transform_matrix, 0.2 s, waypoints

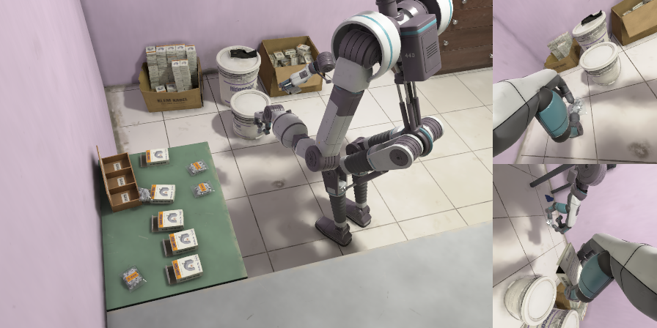R 609 -104 599, 63 -12 -77, 18 98 0, 62, tips 22 18 153, 29 101 154, 6 101 154. L 578 133 429, 0 0 -100, -98 18 0, 14, tips 24 -34 133, 26 -82 135, 8 -54 91. Base. Camera -554 1412 2036, 47 -48 -74, -69 -72 3
right matrix: -0.755 0.183 0.629 0.609 0.140 0.983 -0.117 -0.104 -0.640 0.000 -0.768 0.599; gripper: 0.062; thumb: 0.022 0.018 0.153; index: 0.029 0.101 0.154; middle: 0.006 0.101 0.154
left matrix: -0.181 -0.984 0.005 0.578 -0.984 0.181 0.001 0.133 -0.001 -0.004 -1.000 0.429; gripper: 0.014; thumb: 0.024 -0.034 0.133; index: 0.026 -0.082 0.135; middle: 0.008 -0.054 0.091
base: 0.000 0.000 0.000

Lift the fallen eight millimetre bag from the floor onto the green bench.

right matrix: -0.754 0.183 0.631 0.609 0.141 0.983 -0.116 -0.104 -0.641 0.001 -0.767 0.600; gripper: 0.047; thumb: 0.022 0.031 0.152; index: 0.029 0.093 0.154; middle: 0.006 0.097 0.154
left matrix: -0.180 -0.984 0.007 0.578 -0.984 0.180 0.001 0.132 -0.002 -0.006 -1.000 0.431; gripper: 0.013; index: 0.026 -0.081 0.134; middle: 0.008 -0.054 0.092
